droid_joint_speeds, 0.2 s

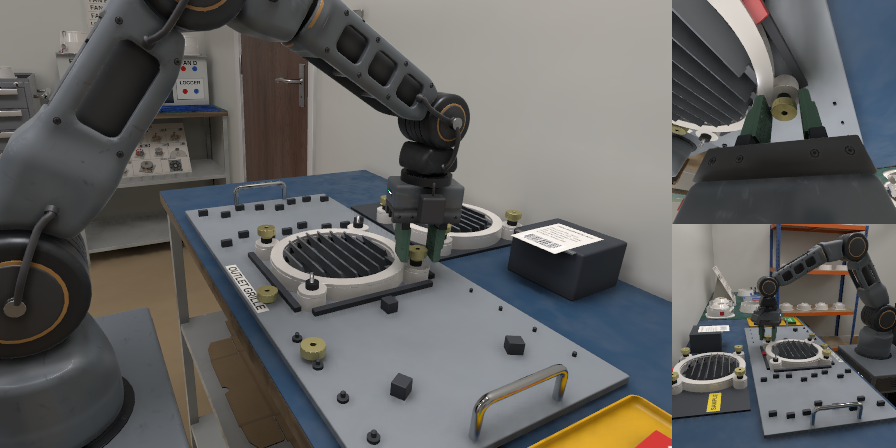R joints -1 26 94 0 60 -67, 535 13 861, -2 1 -100, 93 -37 -2, 35. Torso joints 361. Base. Camera 132 -475 1129, 45 82 -35, 88 -47 3

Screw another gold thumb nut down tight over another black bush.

[0.01, -0.01, 0.01, 0.02, -0.02, -2.07, 0.63, 0.000, 0.000, 0.000, 0.00]
